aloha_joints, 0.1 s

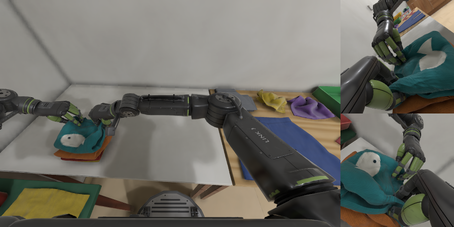R joints 80 -8 -92 78 67 -29 15, 406 307 873, 7 37 -93, 18 91 38, 2, tips 15 33 125, 22 50 126, 4 51 127, -12 47 122, -28 49 109. L joints 42 73 -39 71 136 -91 -91, 414 416 874, 5 -37 -93, -12 92 -37, 1, tips 14 -36 125, 22 -52 126, 1 -52 126, -13 -47 122, -28 -49 109. Torso joints 331. Base. Camera 100 4 1297, 66 0 -75, 0 -100 0
[0.730, 1.282, -0.676, 1.232, 2.372, -1.590, -1.587, 0.01, 0.014, -0.036, 0.125, 0.022, -0.052, 0.126, 0.001, -0.052, 0.126, -0.013, -0.047, 0.122, -0.028, -0.049, 0.109, 1.400, -0.137, -1.613, 1.360, 1.176, -0.499, 0.270, 0.02, 0.015, 0.033, 0.125, 0.022, 0.050, 0.126, 0.004, 0.051, 0.127, -0.012, 0.047, 0.122, -0.028, 0.049, 0.109, 0.331, 0.000, 0.000, 0.000]

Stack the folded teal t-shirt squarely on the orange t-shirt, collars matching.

[0.737, 1.285, -0.678, 1.239, 2.357, -1.589, -1.580, 0.00, 0.019, -0.073, 0.107, 0.018, -0.030, 0.116, 0.005, -0.042, 0.121, -0.013, -0.048, 0.122, -0.028, -0.049, 0.109, 1.412, -0.142, -1.614, 1.352, 1.211, -0.516, 0.254, 0.00, 0.020, 0.070, 0.107, 0.019, 0.030, 0.116, 0.005, 0.039, 0.120, -0.012, 0.048, 0.122, -0.028, 0.050, 0.109, 0.331, 0.000, 0.000, 0.000]
